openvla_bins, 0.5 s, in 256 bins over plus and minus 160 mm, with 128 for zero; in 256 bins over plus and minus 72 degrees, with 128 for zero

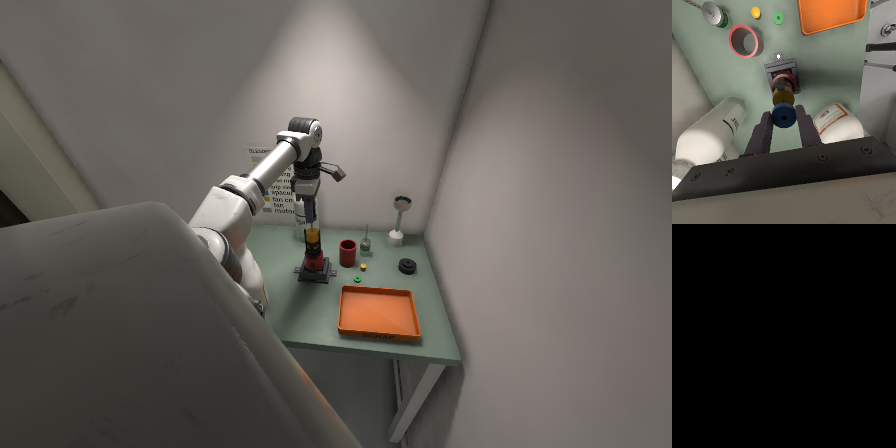R -73 -26 645, -1 82 57, -9 57 -82, 32. Base. Head 46 35. Camera 1479, 0 -82 -57

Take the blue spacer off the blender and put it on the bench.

186 132 122 128 112 117 61 128 128 128 128 128
